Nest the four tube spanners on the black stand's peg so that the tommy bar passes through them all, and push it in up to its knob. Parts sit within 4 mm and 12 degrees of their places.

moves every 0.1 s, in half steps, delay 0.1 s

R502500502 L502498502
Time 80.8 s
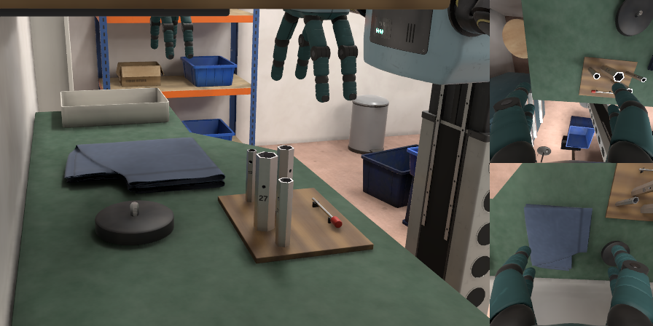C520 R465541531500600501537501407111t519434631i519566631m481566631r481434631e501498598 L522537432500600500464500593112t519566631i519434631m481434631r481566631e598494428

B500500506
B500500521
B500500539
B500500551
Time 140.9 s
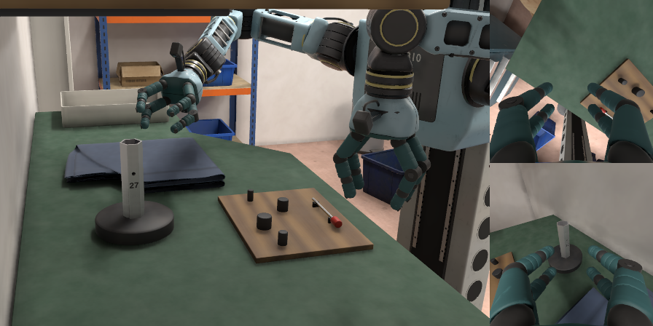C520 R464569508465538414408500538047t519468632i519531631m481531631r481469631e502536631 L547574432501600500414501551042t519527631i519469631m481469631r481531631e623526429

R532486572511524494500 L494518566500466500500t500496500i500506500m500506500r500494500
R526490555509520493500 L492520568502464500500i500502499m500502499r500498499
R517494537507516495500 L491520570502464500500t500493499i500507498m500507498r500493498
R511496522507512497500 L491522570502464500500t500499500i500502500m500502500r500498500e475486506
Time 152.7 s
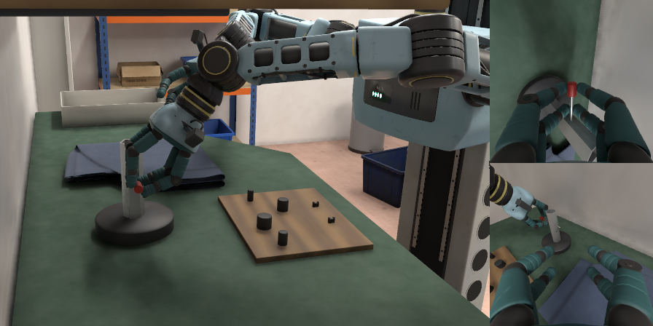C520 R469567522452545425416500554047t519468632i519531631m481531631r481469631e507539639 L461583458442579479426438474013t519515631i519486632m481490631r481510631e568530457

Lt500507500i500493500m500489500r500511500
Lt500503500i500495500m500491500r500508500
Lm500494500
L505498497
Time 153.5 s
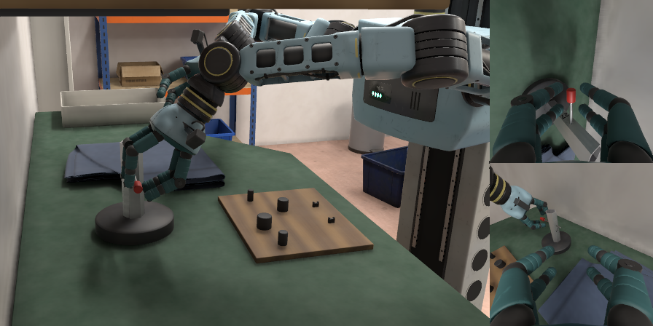C520 R469567522452545425416500554047t519468632i519531631m481531631r481469631e507539639 L462583453442579480425438475023t519520631i519480632m481480631r481519631e570531454

L514492431
L502484448
L489482476
L484482500
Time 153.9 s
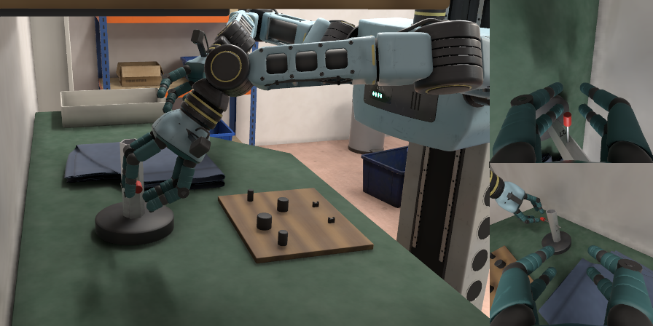C520 R469567522452545425416500554047t519468632i519531631m481531631r481469631e507539639 L463582444442579480425439475023t519520631i519480632m481480631r481519631e572532451

L483488518
L488494526
L489496531
L491498531
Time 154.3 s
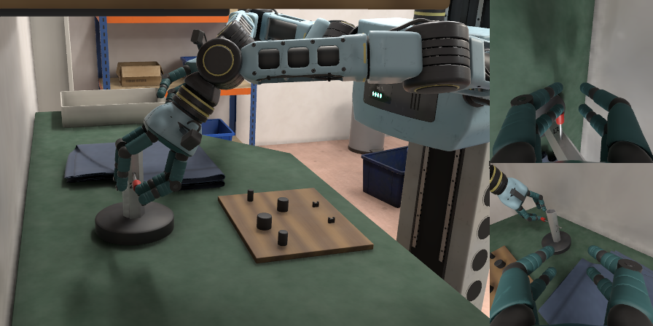C520 R469567522452545425416500554047t519468632i519531631m481531631r481469631e507539639 L460581447442579480425439475023t519520631i519480632m481480631r481519631e569532455

L493498531
L493500531
L494498529
L494498527
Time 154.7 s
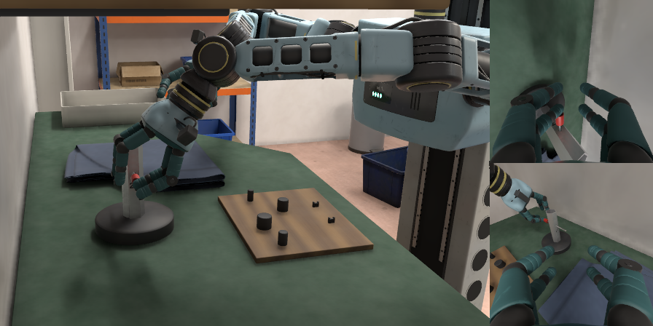C520 R469567522452545425416500554047t519468632i519531631m481531631r481469631e507539639 L459580452442579480425438475023t519520631i519480632m481480631r481519631e567532457

L497498520
hold
hold
hold
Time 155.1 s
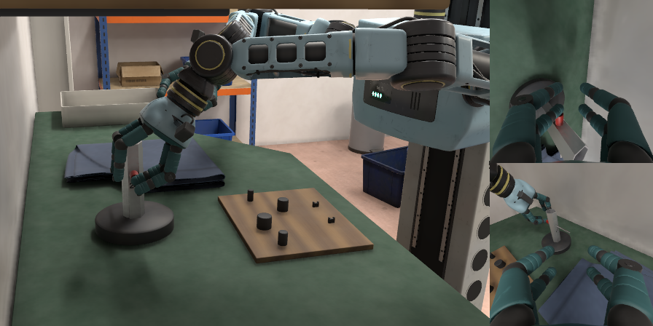C520 R469567522452545425416500554047t519468632i519531631m481531631r481469631e507539639 L458580455442579480425438475023t519520631i519480632m481480631r481519631e566532459

hold
L519494483t500508500i500492500m500492500r500509500e512488486
L537486467
L567470462m500493500
L590454467
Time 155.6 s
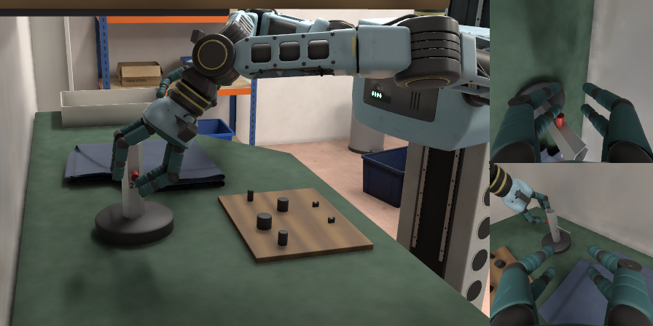C520 R469567522452545425416500554047t519468632i519531631m481531631r481469631e507539639 L461579452442579480425438475036t519526631i519474632m481474631r481526631e571528454

L607442476
L614438485
L606440492
L598444495
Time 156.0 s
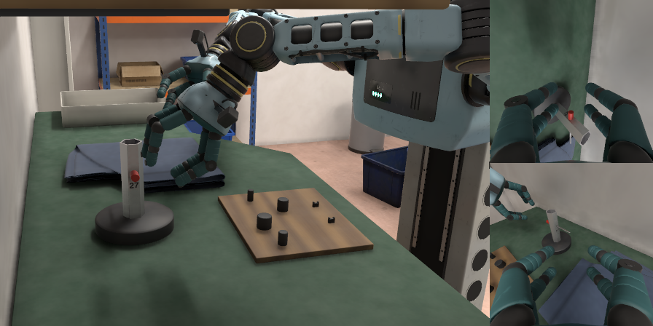C520 R469567522452545425416500554047t519468632i519531631m481531631r481469631e507539639 L477570448441578480426438475039t519528631i519472632m481472631r481528631e587519443

L581450496
L569458498
L553468500
L538476500
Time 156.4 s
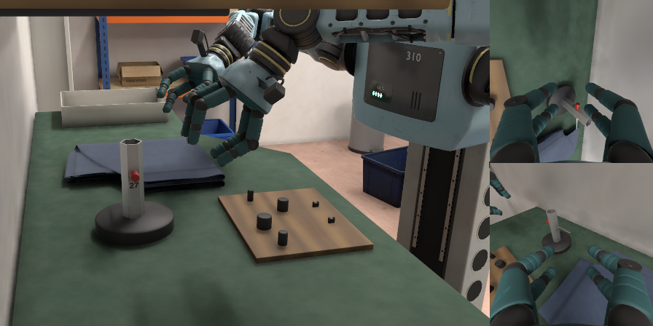C520 R469567522452545425416500554047t519468632i519531631m481531631r481469631e507539639 L490563448441578480426438475039t519528631i519472632m481472631r481528631e598516439

L524486500
hold
hold
L502498500
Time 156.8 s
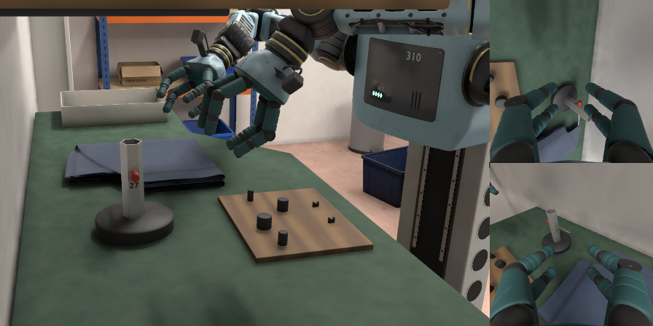C520 R469567522452545425416500554047t519468632i519531631m481531631r481469631e507539639 L494561447442579480425438475039t519528631i519472632m481472631r481528631e600516438

hold
hold
hold
hold
